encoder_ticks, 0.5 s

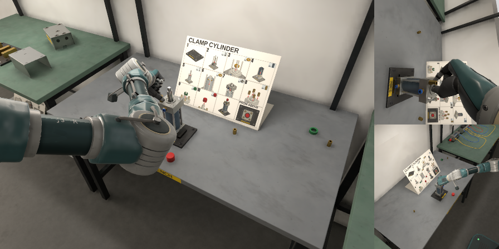R joints 50 29 -69 82 24 -49 2, 662 -64 195, 39 -34 -86, 65 76 0, 1, tips 14 35 124, 16 58 125, 6 44 66, -10 40 59, -21 40 53. Torso joints 899. Base. Camera 56 -583 771, 61 42 -67, 52 -85 -6
2621,2372,1266,2984,2317,1493,2073,1,14,35,124,16,58,125,6,44,66,-10,40,59,-21,40,53,899,0,0,2048

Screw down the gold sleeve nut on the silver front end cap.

2643,2100,1344,2711,2037,1058,2564,0,17,46,120,18,47,122,6,45,63,-10,42,56,-22,42,51,899,0,0,2048
